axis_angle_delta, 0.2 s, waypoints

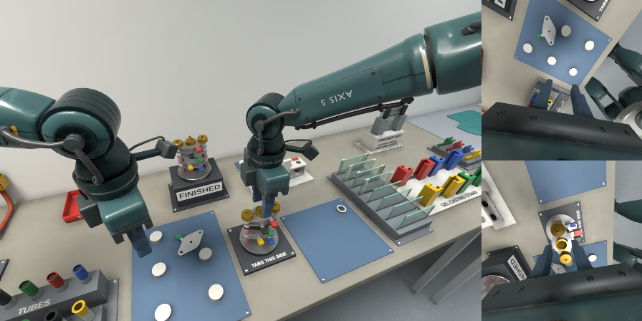R 453 -48 132, -1 0 -100, -94 -34 1, 38. L 336 164 183, 1 0 -100, -82 -58 0, 36. Base. Head 0 37. Camera 116 0 506, 80 0 -60, -1 -100 0

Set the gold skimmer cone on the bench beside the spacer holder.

right position: -0.1 0.0 -1.4; rotation: 0.80 -0.59 0.10 0.2
left position: 0.0 0.0 0.0
base: 0.0 0.0 0.0
